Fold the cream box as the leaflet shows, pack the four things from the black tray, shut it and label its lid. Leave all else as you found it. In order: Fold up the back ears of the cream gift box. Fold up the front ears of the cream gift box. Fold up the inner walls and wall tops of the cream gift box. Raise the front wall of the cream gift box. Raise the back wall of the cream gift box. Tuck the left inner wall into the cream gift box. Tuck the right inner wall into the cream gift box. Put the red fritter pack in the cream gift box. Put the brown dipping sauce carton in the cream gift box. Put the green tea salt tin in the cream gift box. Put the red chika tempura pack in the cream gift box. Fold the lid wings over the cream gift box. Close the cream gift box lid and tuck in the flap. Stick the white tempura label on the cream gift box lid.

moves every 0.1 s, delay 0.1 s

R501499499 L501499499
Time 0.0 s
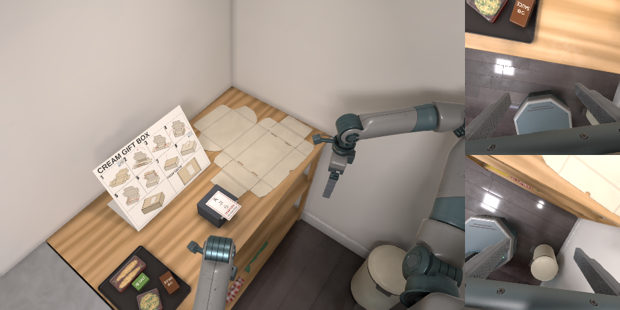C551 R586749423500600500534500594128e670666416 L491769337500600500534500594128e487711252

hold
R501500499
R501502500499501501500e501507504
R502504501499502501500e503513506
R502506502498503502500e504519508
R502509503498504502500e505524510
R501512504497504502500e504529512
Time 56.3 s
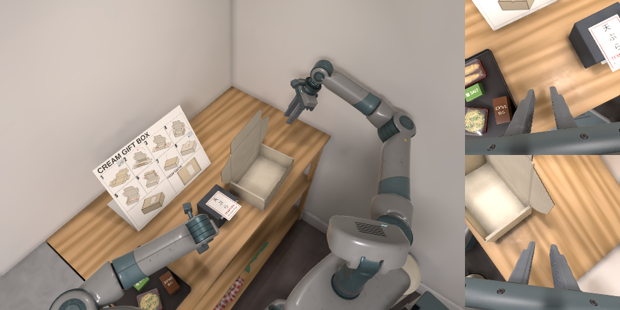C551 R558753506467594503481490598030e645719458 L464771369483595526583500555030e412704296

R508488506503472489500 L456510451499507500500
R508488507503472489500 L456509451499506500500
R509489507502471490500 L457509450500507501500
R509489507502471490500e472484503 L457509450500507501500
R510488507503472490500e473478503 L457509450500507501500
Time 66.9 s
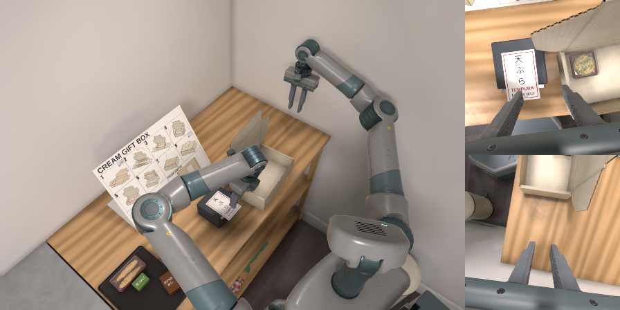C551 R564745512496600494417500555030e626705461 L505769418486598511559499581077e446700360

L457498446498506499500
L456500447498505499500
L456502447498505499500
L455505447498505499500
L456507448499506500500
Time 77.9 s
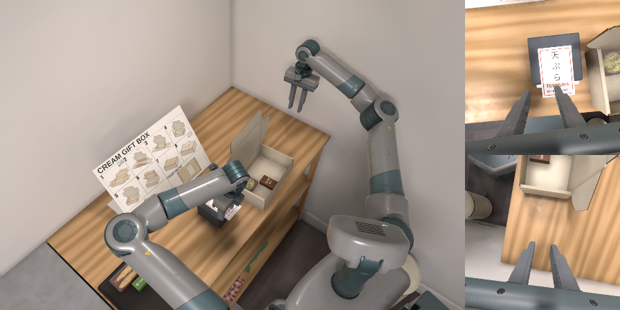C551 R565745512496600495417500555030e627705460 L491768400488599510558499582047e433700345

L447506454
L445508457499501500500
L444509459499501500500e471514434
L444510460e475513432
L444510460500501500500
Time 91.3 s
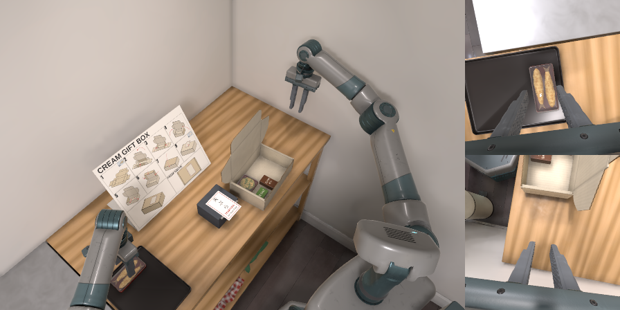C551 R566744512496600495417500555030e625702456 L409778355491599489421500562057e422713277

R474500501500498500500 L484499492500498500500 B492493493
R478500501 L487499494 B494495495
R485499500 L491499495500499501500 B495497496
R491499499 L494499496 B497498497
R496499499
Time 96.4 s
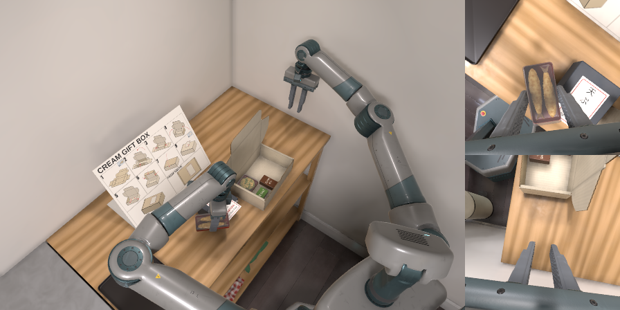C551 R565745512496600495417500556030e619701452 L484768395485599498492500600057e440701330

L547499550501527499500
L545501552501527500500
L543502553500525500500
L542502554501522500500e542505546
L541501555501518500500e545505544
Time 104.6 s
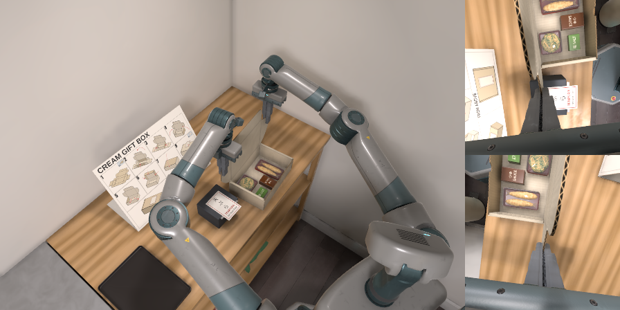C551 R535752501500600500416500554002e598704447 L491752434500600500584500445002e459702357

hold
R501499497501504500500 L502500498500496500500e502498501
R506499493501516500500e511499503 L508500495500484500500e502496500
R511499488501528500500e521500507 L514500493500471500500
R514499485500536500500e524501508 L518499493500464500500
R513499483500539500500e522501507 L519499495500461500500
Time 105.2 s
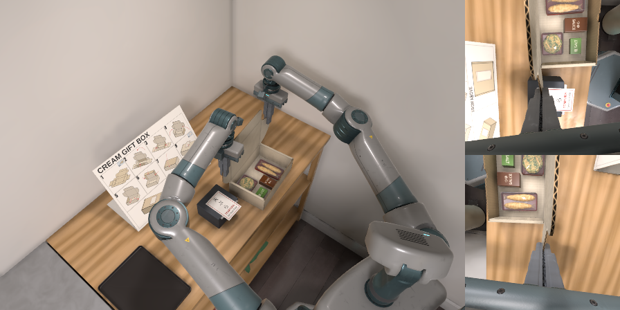C551 R536752500500600500426500567002e602704449 L492752433500600500591500459002e459700356

R510499483500540500500 L519499497500460500500
R507498482500540499500 L518499499500460500500
R505498482499539499500 L518499501500460499500
R503498481499539499500 L517499503500460499500
R501498481499540499500 L517499504500460499500
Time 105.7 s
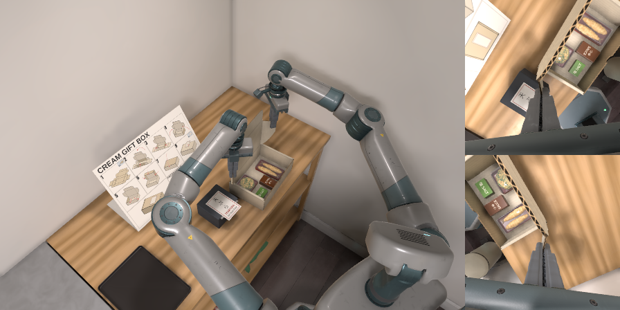C551 R541752494499600500476499597002e613705451 L500752432499600500599501517002e461698357

R499498481500540500500e503499500 L516499506500461500500e513494510
R497498482500540500500e500498500 L515499508500461500500e515493510
R495498482500539500500e498498499 L513499509500461500500e515493511
R493498483500539500500e496499499 L512499510500460500500e516495511
R495500483501536503500e505502501 L513501509502463502500e514494509
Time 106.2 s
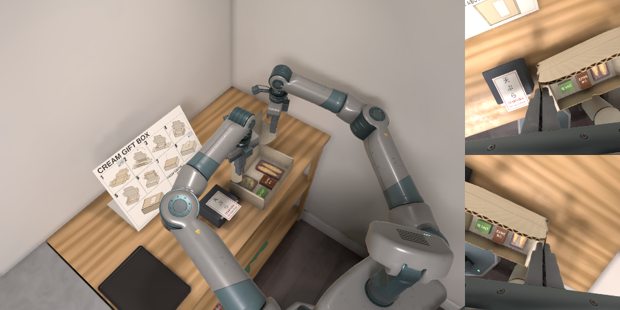C551 R540752487500600501535500594002e616704452 L506752435500600500573500569002e466695361

R502505482504528509500e531508505 L516506502507471507500
R511510482508519516500 L521511494511482514500
R519516482511510520500 L523517488514491518500
R522521483512504520500 L523521485514496520500
R521525484512501519500 L522526485513499519500
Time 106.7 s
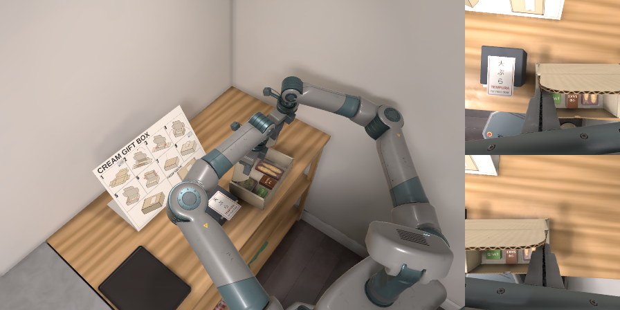C551 R542755480484598511568503574002e634708454 L513755436484598510541497591002e471689363

R520529485511500517500 L520529485512500517500
R518533487510500515500 L518534486510500516500
R515533489508500512500 L515533488508500513500
R509524492504500507500 L509524492504500507500
R504514496501500501500 L504514495500500502500
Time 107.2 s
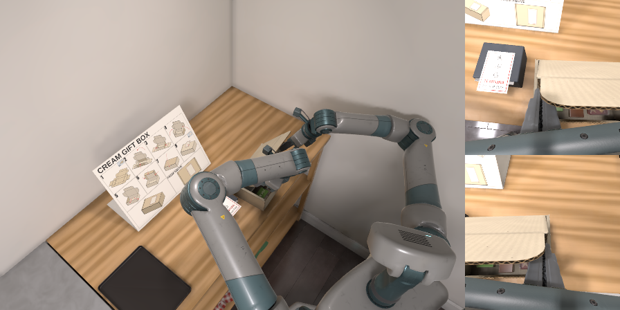C551 R550764475457586528567509574003e664722451 L521764431458586529542490590003e481686368

hold
hold
hold
L501504498497499497540
L501504498497499497540
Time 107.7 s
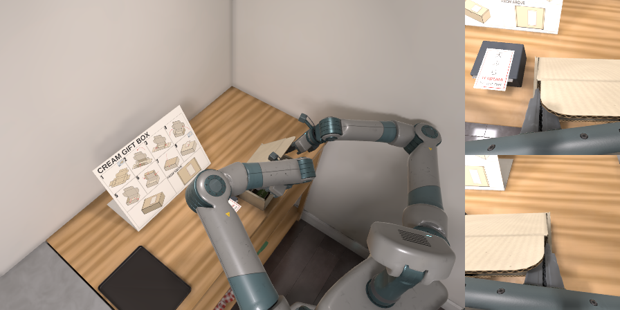C551 R551768473451582531566511575002e668725450 L522768430453582533543489590002e483686370

L500503498497500498536
L499499499
L499498498
L505488494499501501500
L511473488499503503500e511479496
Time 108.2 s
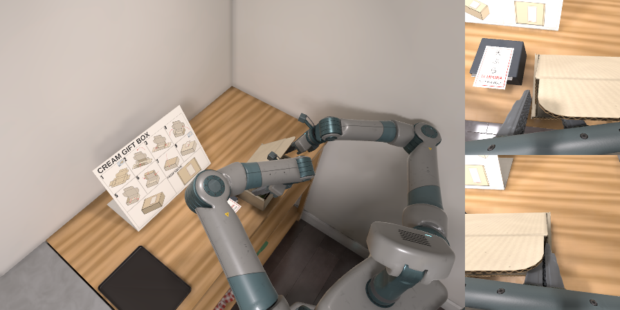C551 R551768473452582530565511575002e667724450 L523769430454583531543490590046e483687370

L509465477498505503500
L499467467497505501500
R500504499 L486479465497511502500
L478490472498521506500
L478498483500529511500
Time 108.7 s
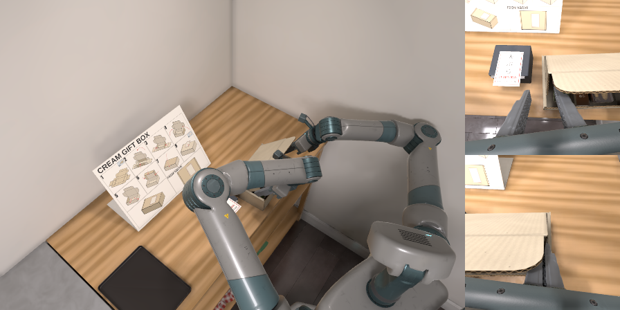C551 R551768473452582530565511575002e667724450 L524758421454583532549494587046e481678364

L482501492502533514500
L487501498503534515500e479498481
L490501501504534516500e479499482
L491501503504534516500e478501481
L492502504505533517500e476505482
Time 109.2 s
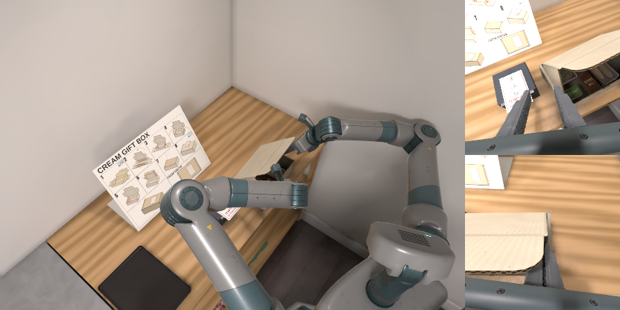C551 R551768473452582530566511575002e667724450 L517757417458574552581505558046e470676354

L493502505506533517500e474507479
L494502505507533517500e472510477
L495502506508533518500e470512475
L496501506509532518500e469515474
L497501507510532518500e468519472
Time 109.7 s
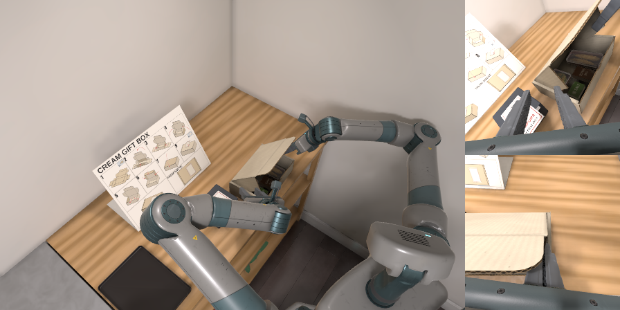C551 R551768473452582530566511575002e667724450 L513758420476558577596528509046e459679345

L498501508512531518500e467521471
L498501509513531518500
L500501510513531518500
L503501513513530518500e466536467
L506500517512529518500e475534475
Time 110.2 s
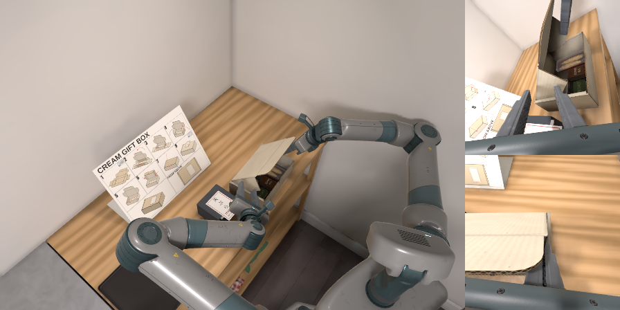C551 R551768473452582530566511575002e667724450 L513759424502541591579555473046e445687332

L511501521509521513500e487525493
L516499526506512507500e502511513
L520499528
L520498528
L515498521500500500500
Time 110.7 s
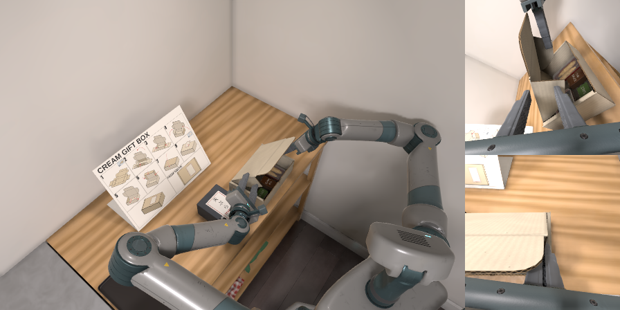C551 R551768473452582530566510575002e667724450 L517760433522532592559571461047e441696331

L508498512
hold
hold
hold
hold
R500504500499500497520 L498500500501499504460
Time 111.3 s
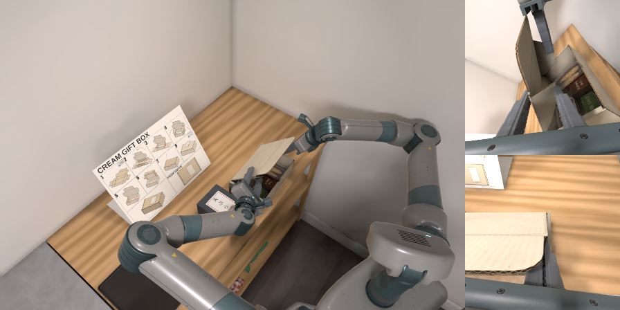C551 R551768473452582531566510575002e667724450 L521760439522532592559571461046e445695337

L497500500501499507460
R500503501 L499502499500500507490
R501498499 L500502498500499503495
R509485494502499500500 L500501499500499501491
R518471490503498500500 L500500499500500500491
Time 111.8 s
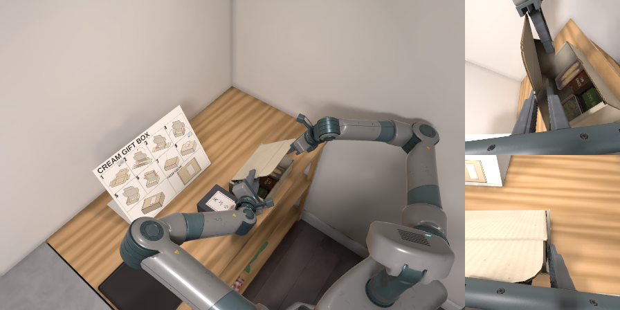C551 R551769473454584530566509575022e666724450 L520760439519533592554575462017e446693338

R528465499503498499500 L500501498500500500495
R531467512500498496500e519483492
R522467522495497494500
R508460523490495493500
R490451514486493494500
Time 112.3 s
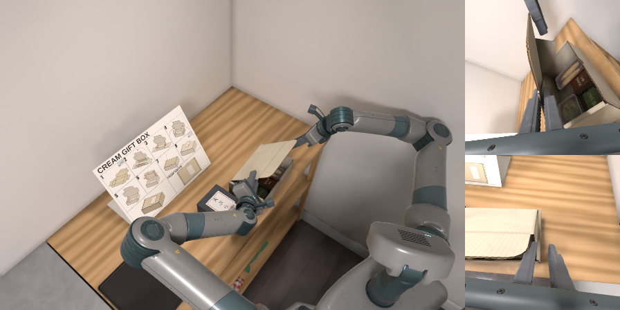C551 R561756476456585530564507577022e673718448 L520760439519533592553576462007e447693338

R478447500485492495500
R470456479488493496500
R466470461492495497500
R466484448496498497500e466481504
R467491443498499497500
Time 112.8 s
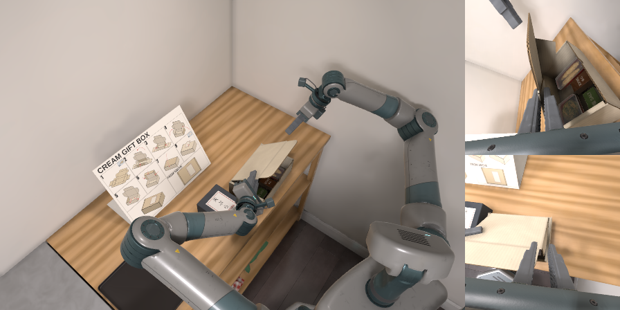C551 R555739476460591509557517580022e657708451 L520760439519533593553576462007e447693338

R468496441
R468497440498500498500
R468498440498499498500
R471499442498499498500
R484508452
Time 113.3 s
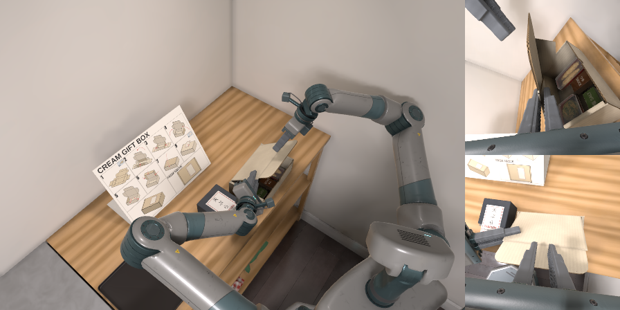C551 R539736449464593506557517580022e643701452 L520760439519533593553576462007e447693338

R499518463e495503501
R512525475499500500500e509510502
R517527482e515512502
R515531487
R511536491
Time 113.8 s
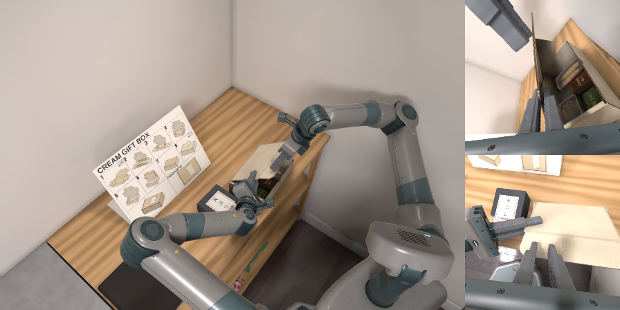C551 R538743433465593505557517581022e640702453 L520760439519533592553576462007e447693338

R504540496
R496542502
R488539507
R483535511 L499499500501499499500
R487531508 L502504498505499504500e504508510
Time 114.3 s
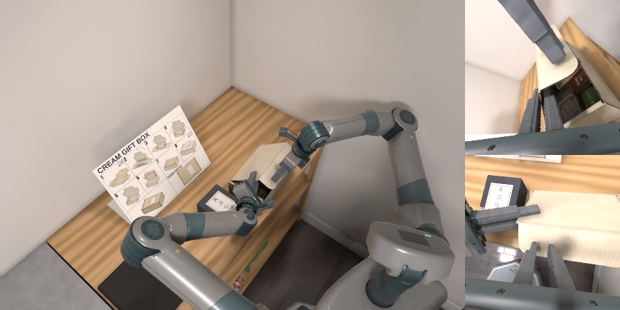C551 R539758433464593505557517581022e642711454 L520761439519534592552576461008e447693338

R494529504 L506509496509499510500e506517518
R500524500 L510515493511500514500e505531522
R503521498 L512519492512501517500e501544521
R505518496 L511520492512502517500e498552516
R506517495 L510519492512502516500e499553513
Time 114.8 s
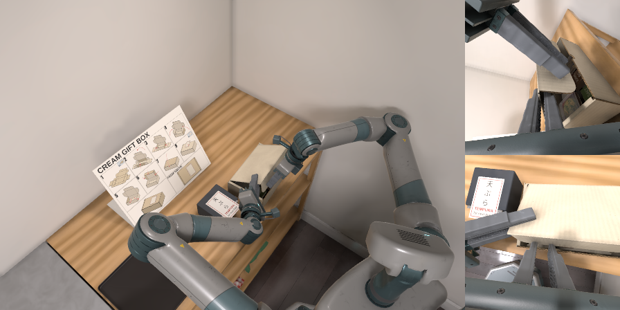C551 R536770434465594504557517581022e640717455 L522765438513524596539588473007e449701345

R505510496 L507514494508501511500e498539507
L505507495
R500500500
hold
hold
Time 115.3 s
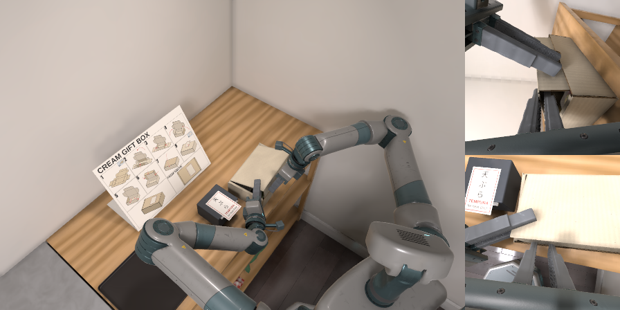C551 R538775433465594504556517581022e642720455 L524770437510516598524595483007e449715349

hold
R505490498500498500500 L503501497500501499510
R510480497500496500500 L502501497500500499508
R515467503 L500500499
R513461513500498499500e513480497 L500500499500499500496
R502466527499499494500e492477498
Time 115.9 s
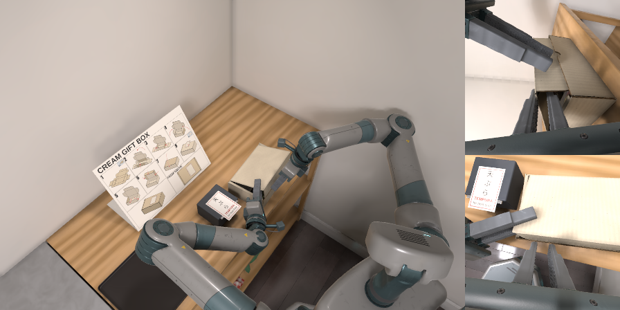C551 R541769433465594503554517582022e645717455 L524770437510515598525595483016e449716349

R489478536498498489500 L500501499500499500500
R481492539497498486500 L499501500
R481501536498498487500 L499501500500499500500
R490510525499499491500 L498501500500498500500
R499516514 L498501498
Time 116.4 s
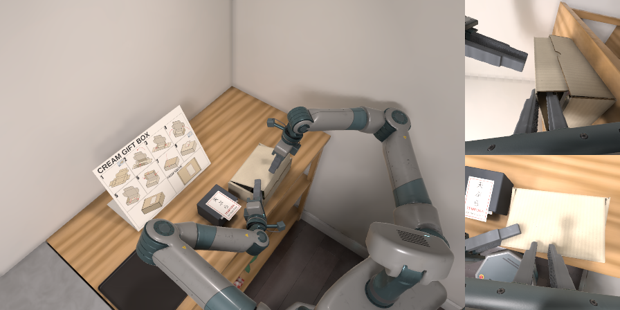C551 R539761445477597499554513583022e635710454 L524770437509515598525595483015e449716350

R504515505 L495500487
R504510501 L490499475e482513478
R502504499 L486498465e476516469
R501504498 L484496464499499499500e478510469
R502513497 L482493478495495498500
